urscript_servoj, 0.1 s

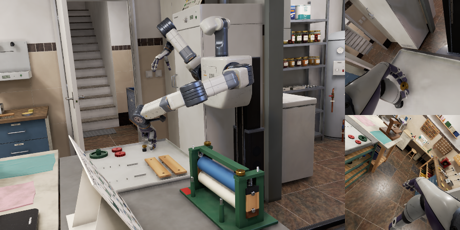R joints 148 16 74 104 68 95 57, 193 -596 379, 0 0 -100, 100 0 0, 96, tips 15 -12 123, 21 106 124, 4 106 125, -13 107 122, -28 104 102. L joints 83 23 -106 82 125 -56 -78, 485 7 21, 0 0 -100, 52 86 0, 18, tips 15 -31 124, 24 -63 125, 6 -64 125, -10 -40 61, -21 -39 55. Torso joints 747. Base. Camera 914 1488 501, -34 -92 -20, -93 36 -6
servoj([2.5804, 0.2717, 1.2868, 1.8162, 1.1865, 1.6523, 0.9869]) # right
rq_move(0) # right
set_thumb([0.015, -0.012, 0.123]) # right
set_index([0.021, 0.106, 0.124]) # right
set_middle([0.004, 0.106, 0.125]) # right
set_ring([-0.013, 0.107, 0.122]) # right
set_little([-0.028, 0.104, 0.102]) # right
servoj([1.4531, 0.4076, -1.8564, 1.4396, 2.1796, -0.9857, -1.3687]) # left
rq_move(207) # left
set_thumb([0.015, -0.031, 0.124]) # left
set_index([0.024, -0.063, 0.125]) # left
set_middle([0.006, -0.064, 0.125]) # left
set_ring([-0.010, -0.040, 0.061]) # left
set_little([-0.021, -0.039, 0.055]) # left
set_torso([0.747])
set_base([0.000, 0.000, 0.0000])

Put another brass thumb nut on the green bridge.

rq_move(247) # left
set_thumb([0.016, -0.042, 0.121]) # left
set_index([0.023, -0.060, 0.124]) # left
set_middle([0.006, -0.059, 0.123]) # left
set_ring([-0.009, -0.041, 0.057]) # left
set_little([-0.021, -0.040, 0.053]) # left
set_base([0.000, 0.000, -0.0002])
